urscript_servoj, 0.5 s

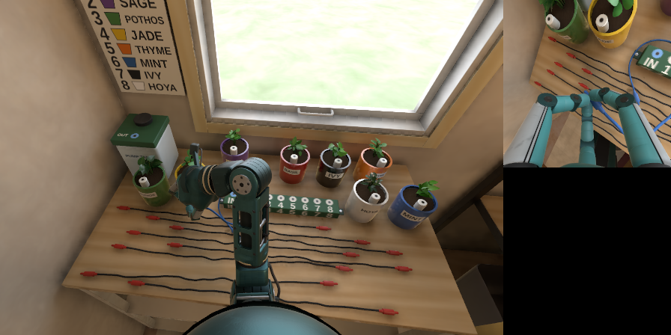R joints -8 21 130 63 -102 146, 431 205 188, 15 43 -89, -7 -89 -44, 2, tips 0 -4 144, 10 6 151, -10 6 150. Torso joints 580. Base. Head 6 48. Camera 108 9 712, 66 7 -75, 11 -99 0
servoj([-0.1375, 0.3742, 2.2679, 1.1041, -1.7841, 2.5406])
rq_move(252)
set_thumb([0.000, -0.004, 0.144])
set_index([0.010, 0.006, 0.151])
set_middle([-0.010, 0.006, 0.150])
set_torso([0.580])
set_base([0.000, 0.000, 0.0000])
set_head([0.1127, 0.8452])

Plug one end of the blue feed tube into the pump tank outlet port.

servoj([-0.2649, 0.0705, 2.0292, 1.3100, -1.5084, 2.1254])
rq_move(214)
set_thumb([0.000, -0.004, 0.143])
set_index([-0.024, -0.014, 0.119])
set_middle([0.025, -0.014, 0.117])
set_base([0.000, 0.000, -0.0001])
